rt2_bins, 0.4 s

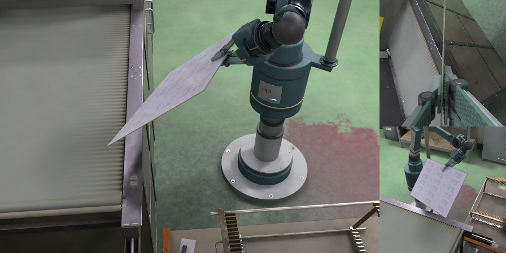R 767 4 1386, -15 -73 -67, 1 68 -74, 1. Camera 1762 486 2192, -60 -36 -71, -50 86 -1

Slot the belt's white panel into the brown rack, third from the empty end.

0 147 199 137 175 127 90 255
